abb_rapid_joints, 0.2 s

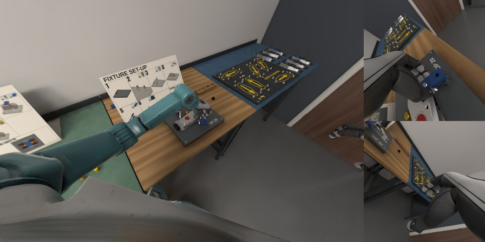R joints -6 43 37 132 60 -78 -22, 397 -420 238, 36 -19 -91, 85 46 25, 77, tips 16 1 124, 24 93 125, 7 93 126. L joints 46 11 -43 81 35 -69 2, 544 28 74, -1 0 -100, -77 64 1, 22, tips 15 -28 124, 24 -66 125, 7 -66 125. Torso joints 404. Base. Camera 112 20 574, 60 16 -78, 26 -97 0
T_ROB_R: MoveAbsJ [-6.4,43.2,37.1,132.4,59.9,-78.5,-22.1], vmax, fine, tool0;
T_ROB_R: g_MoveTo 77.1;
T_ROB_R: Set_thumb [15.6,0.7,124.4];
T_ROB_R: Set_index [24.0,93.0,125.4];
T_ROB_R: Set_middle [6.6,92.8,125.7];
T_ROB_L: MoveAbsJ [45.8,10.6,-43.5,81.0,34.7,-69.3,2.2], vmax, fine, tool0;
T_ROB_L: g_MoveTo 22.4;
T_ROB_L: Set_thumb [14.8,-28.2,123.8];
T_ROB_L: Set_index [23.7,-65.6,125.1];
T_ROB_L: Set_middle [6.8,-65.7,125.0];
Set_torso [403.9];
Set_base [0.0,0.0,0.0];

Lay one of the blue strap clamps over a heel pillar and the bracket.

T_ROB_R: MoveAbsJ [-6.4,43.2,37.1,132.4,59.9,-78.5,-22.2], vmax, fine, tool0;
T_ROB_R: g_MoveTo 76.9;
T_ROB_R: Set_thumb [15.5,0.9,124.4];
T_ROB_R: Set_index [24.0,92.8,125.5];
T_ROB_R: Set_middle [6.6,92.6,125.7];
T_ROB_L: MoveAbsJ [45.5,10.6,-43.6,80.8,34.6,-68.9,2.2], vmax, fine, tool0;
T_ROB_L: g_MoveTo 7.6;
T_ROB_L: Set_thumb [15.9,-49.2,116.9];
T_ROB_L: Set_index [22.2,-55.8,122.1];
T_ROB_L: Set_middle [6.1,-54.7,120.9];
Set_base [0.1,-0.2,0.0];
